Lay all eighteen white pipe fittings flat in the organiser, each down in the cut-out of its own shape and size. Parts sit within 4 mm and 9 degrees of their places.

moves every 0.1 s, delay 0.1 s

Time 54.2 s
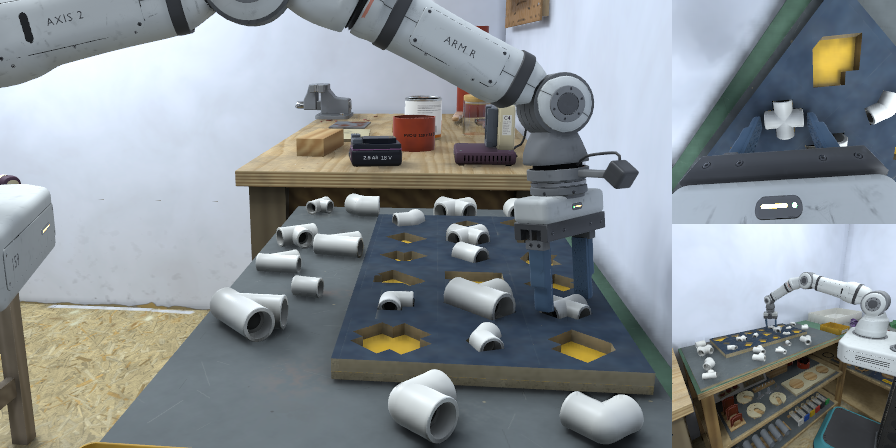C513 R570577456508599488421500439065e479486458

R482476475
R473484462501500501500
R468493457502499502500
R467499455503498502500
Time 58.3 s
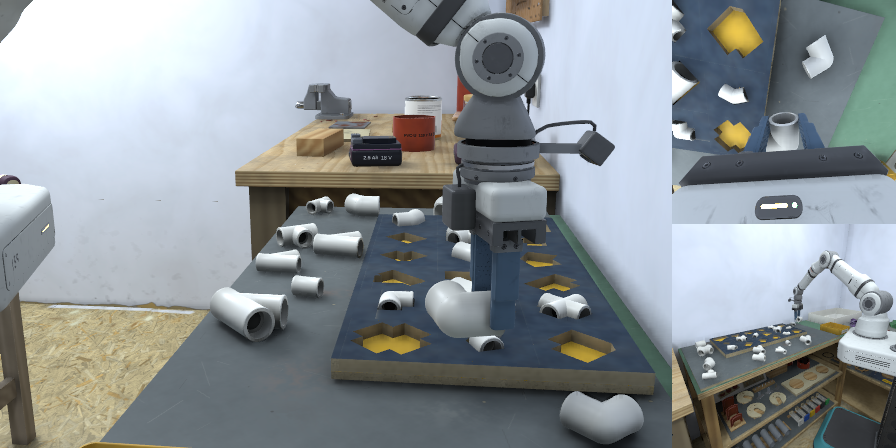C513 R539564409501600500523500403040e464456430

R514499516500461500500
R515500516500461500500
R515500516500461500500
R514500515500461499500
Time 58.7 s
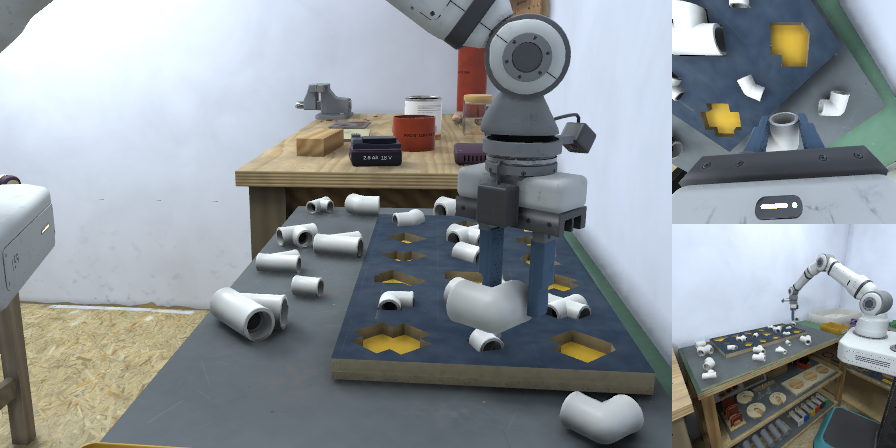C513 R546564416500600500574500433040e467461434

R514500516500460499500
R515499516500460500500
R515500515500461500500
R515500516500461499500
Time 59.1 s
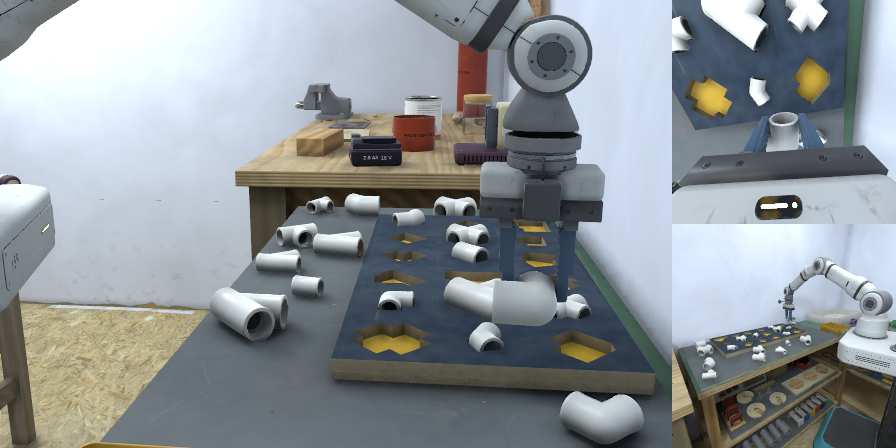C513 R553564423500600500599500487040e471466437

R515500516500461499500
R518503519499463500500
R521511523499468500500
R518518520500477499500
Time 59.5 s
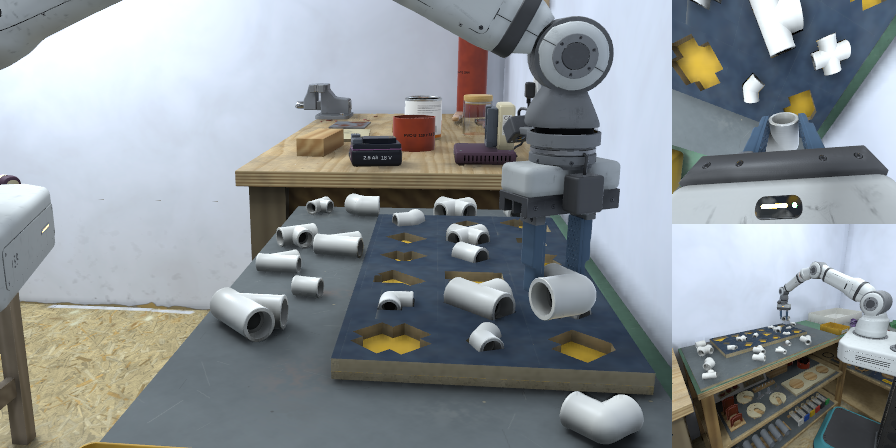C513 R560565430500600499590500543040e474472441

R509523510
R502519501
R500509499500500500500
hold
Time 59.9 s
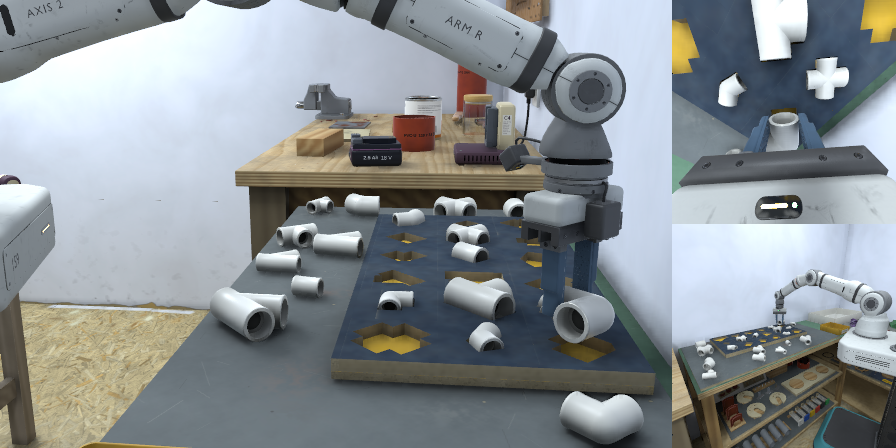C513 R565573436501600499579500561040e478482444

hold
R500501500500499500500
R500503500500498500500
R499504500
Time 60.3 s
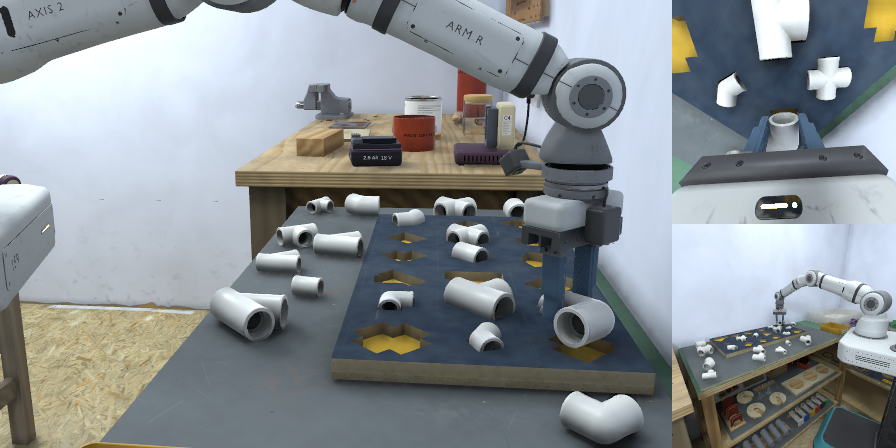C513 R565574436500600499579500562040e478483444

R499505500
R500507500
R500508500
R500508500
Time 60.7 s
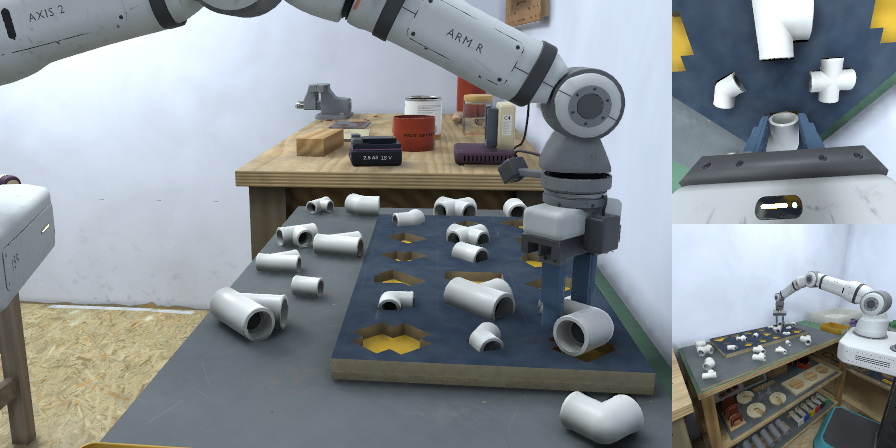C513 R565577436500600499578500562040e479484444

R500506500
R500503500
R500501500
hold
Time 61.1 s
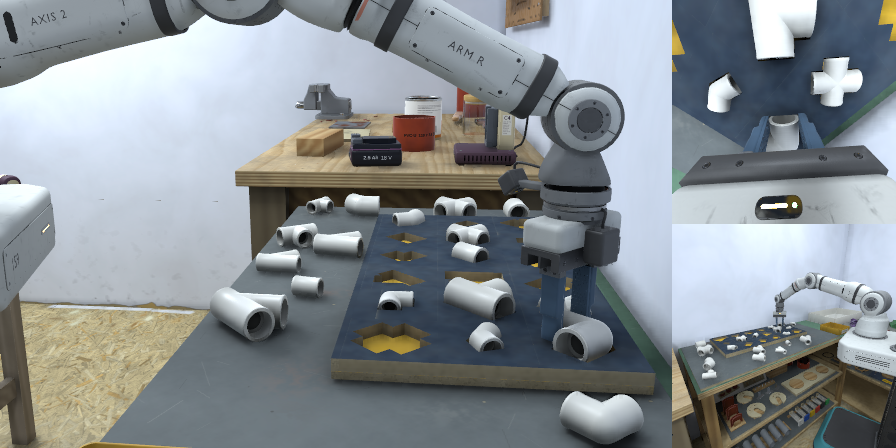C513 R565580436500600499578501562040e479486444

hold
R500499500500500500510
hold
hold
hold
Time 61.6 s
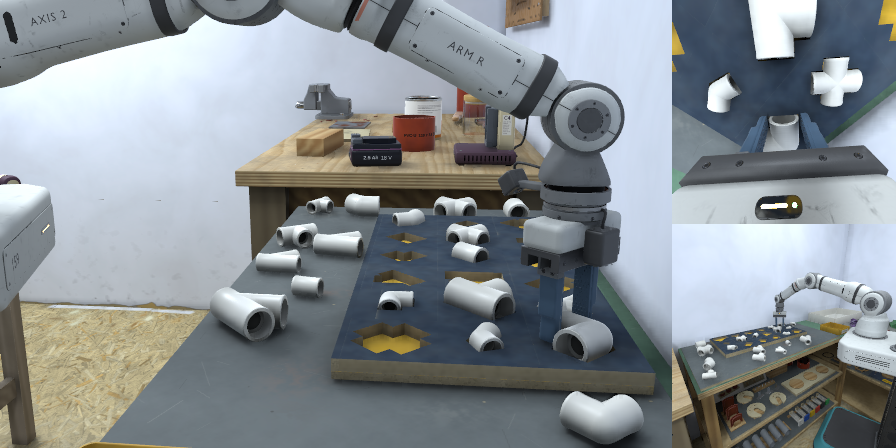C513 R565580436500600499578500562050e479486444

R500498500
R500487500
R499476497500500500497
R495473481
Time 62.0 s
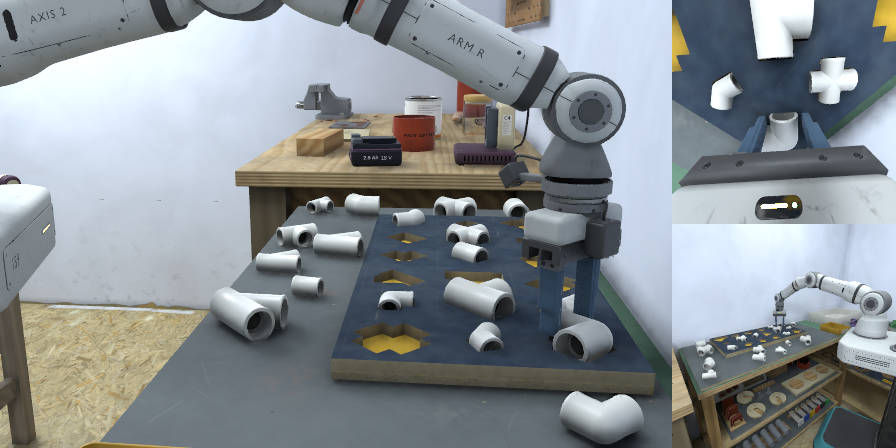C513 R565576436500600499578500562050e479485444

R491479464500501500500
R489488452500503500500
R488496447500503500500
R488500448500503500500
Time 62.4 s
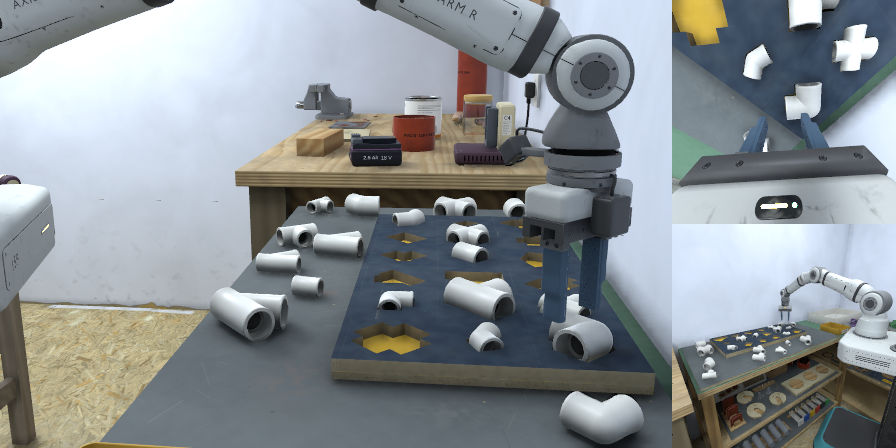C513 R561568419500600499580500560047e476478437

R489502451500503500500
R491507463
R494512475
R498509488
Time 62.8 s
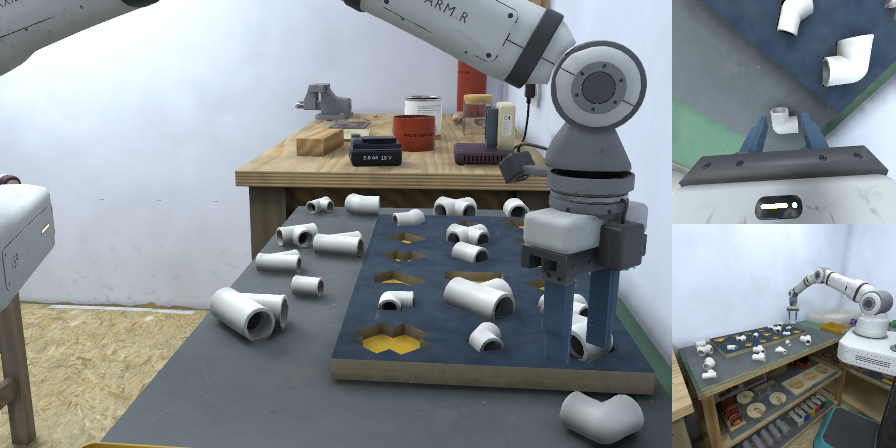C513 R556571401500600499582500558047e474478426

R499503496
R500499500500501500500
hold
hold
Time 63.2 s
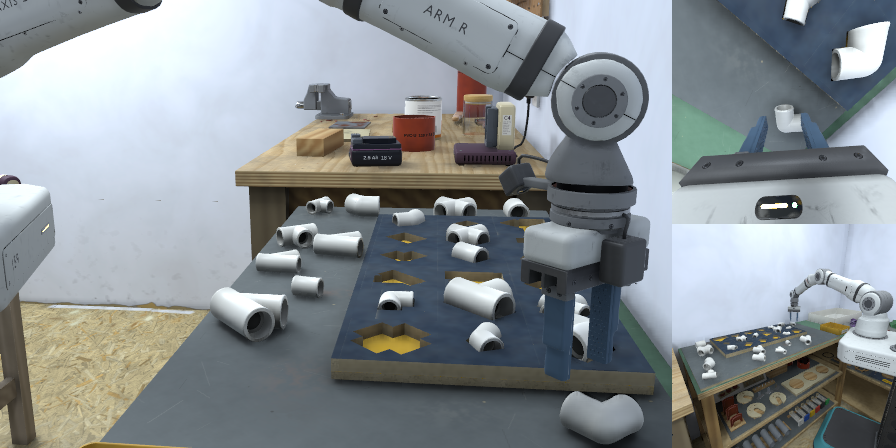C513 R556572398500600499582500557047e474480424

R499513500
R499526500
R500528500
R500520500500500500460
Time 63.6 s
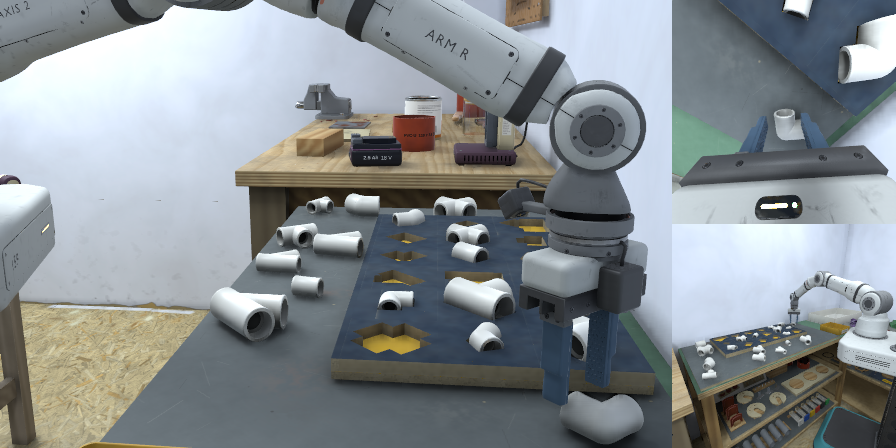C513 R556580398500600499582500557047e475483424

R499510500500500500460
R500502500500500500460
R500499500500500500463
hold
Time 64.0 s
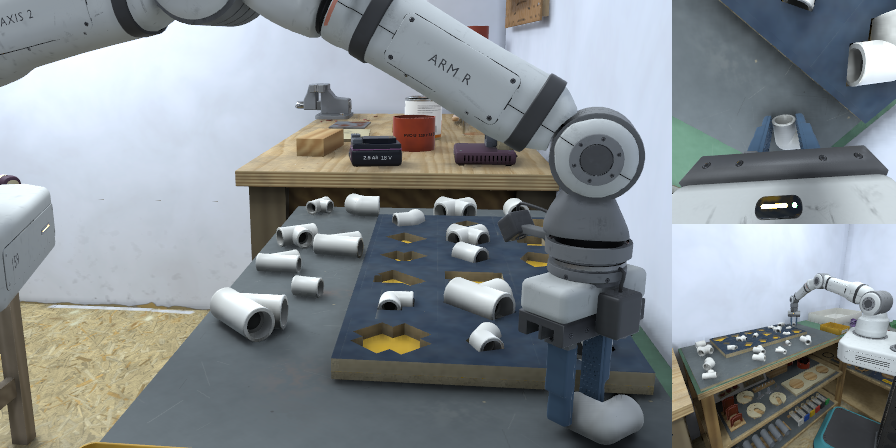C513 R556583398500600499582500557033e475487424

hold
R500497500
R500484500
R499468502
R496458513
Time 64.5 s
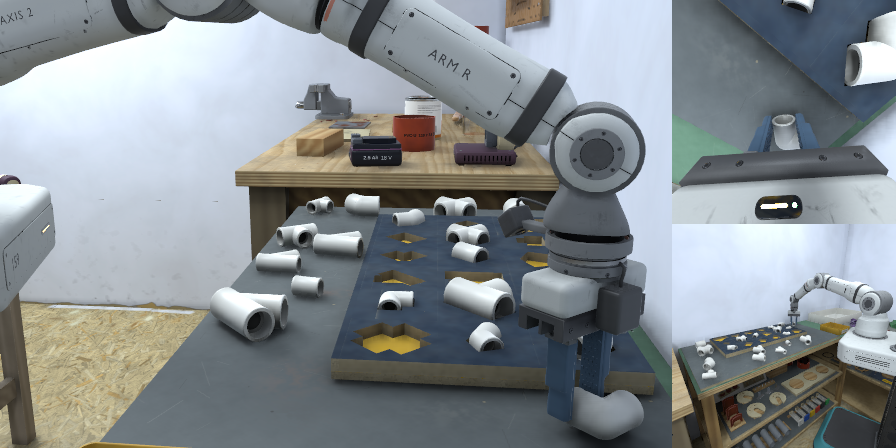C513 R556581398500600499582500557032e475485424

R492460528
R488475543
R484491554500499500500
R483498558
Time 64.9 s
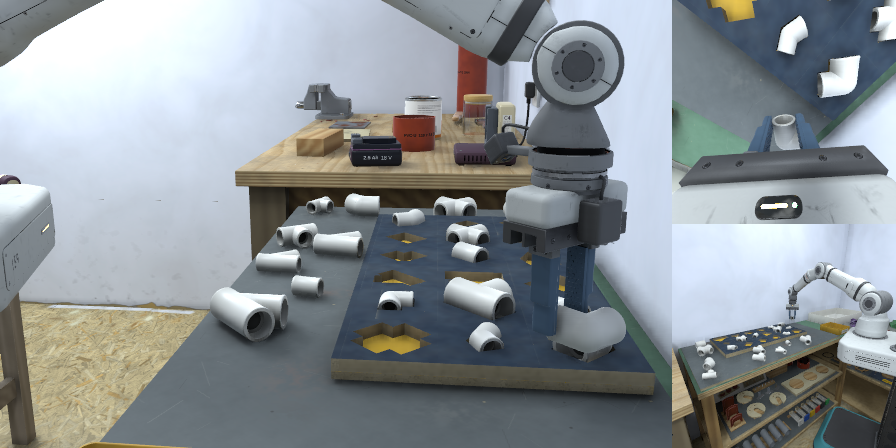C513 R553565410500600499582500557032e471469431

R483499558
R483499558
R483500558500499501500
R482499559
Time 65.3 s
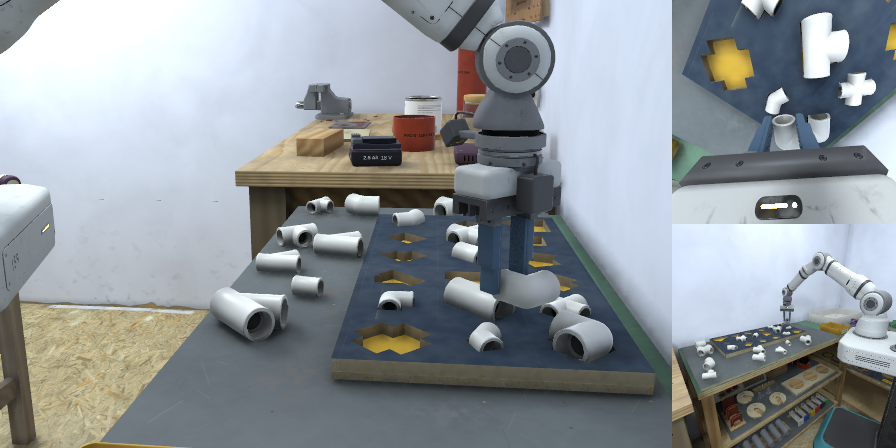C513 R546565435501600499581500558032e467458444

R483499558501499500500
R483500558501499500500
R483500558
R483500559500499500500
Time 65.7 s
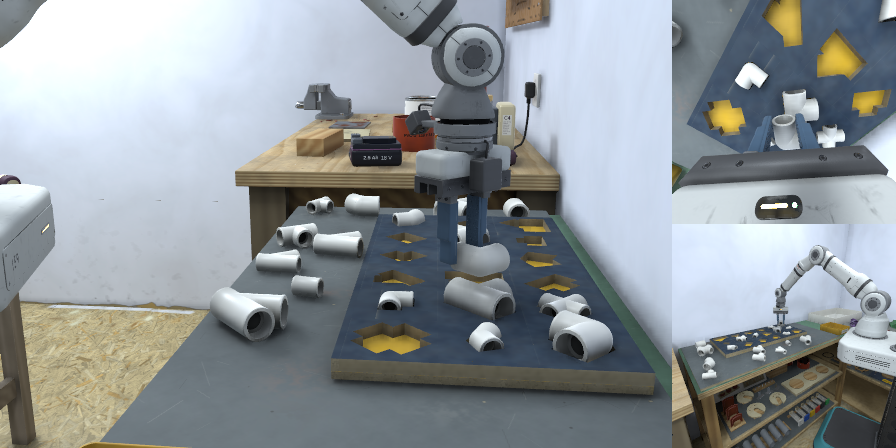C513 R539565461500600499581500559032e464452457

R483499558
R483499558501499500500
R483499558
R483500558500499500500
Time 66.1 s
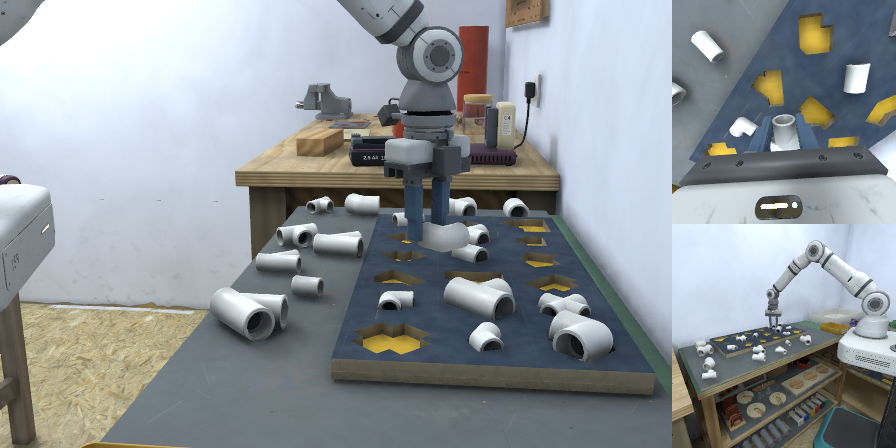C513 R531565487501600499580500560032e460450471

R483501557
R485507551
R487514542
R493521525
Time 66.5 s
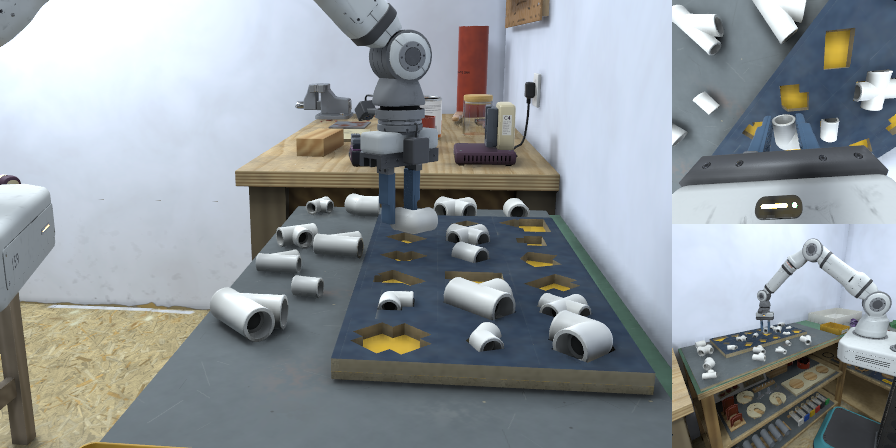C513 R524566512501600499579500561032e457451484

R498522509
R500515500
hold
hold
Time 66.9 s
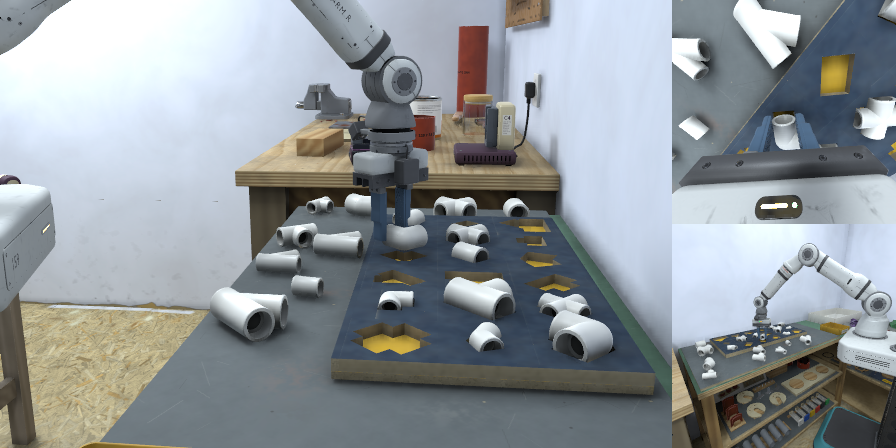C513 R523575518501600499579500561032e458456489

hold
R499501499
R499503499500501500500
R499505500
